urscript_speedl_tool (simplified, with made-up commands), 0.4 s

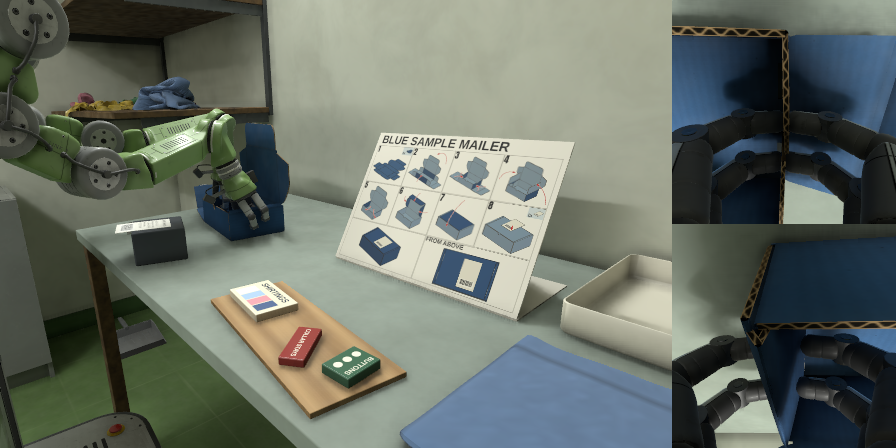R -211 312 1126, 35 93 14, -50 6 87, 22, tips 19 -18 129, 18 20 129, -18 17 128, -18 -13 127. L -335 316 1319, 1 100 0, -53 1 85, 0, tips 18 8 129, 18 -6 129, -18 -8 130, -18 7 130. Base. Camera 1141, -1 27 96, 100 2 0

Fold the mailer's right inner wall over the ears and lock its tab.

right: speedl(in_tool([0.001, 0.000, 0.001, 0.00, 0.00, 0.00]), a=5)
right: rq_move(255)
right: set_thumb([0.000, 0.011, -0.002])
right: set_index([0.000, -0.013, -0.003])
right: set_middle([0.000, -0.012, -0.001])
right: set_ring([0.000, 0.017, -0.006])
left: speedl(in_tool([0.000, 0.000, 0.000, 0.00, 0.00, 0.00]), a=5)
left: rq_move(255)
left: set_thumb([0.000, 0.000, 0.000])
left: set_index([0.000, 0.000, 0.000])
left: set_middle([0.000, 0.000, 0.000])
left: set_ring([0.000, 0.000, 0.000])
set_base([0.000, 0.000, 0.000])
